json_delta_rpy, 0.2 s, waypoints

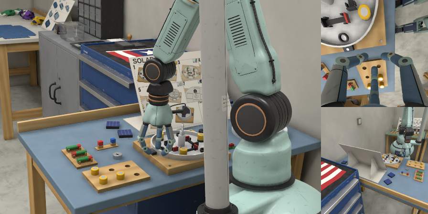R 283 74 79, -1 -1 -100, -69 72 0, 35, tips 0 -25 146, 23 13 146, -22 13 146. Base. Camera -664 842 655, 73 -60 -34, -62 -78 4

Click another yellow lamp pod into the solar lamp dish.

{"arm": {"position": {"x": 1.6, "y": 22.2, "z": -3.2}, "rotation": {"roll": 0.5, "pitch": -0.1, "yaw": -8.7}, "thumb": {"thumb_x": 0.0, "thumb_y": -0.9, "thumb_z": 0.0}, "index": {"index_x": 0.2, "index_y": 0.0, "index_z": 0.0}, "middle": {"middle_x": -0.5, "middle_y": 0.6, "middle_z": 0.0}}}
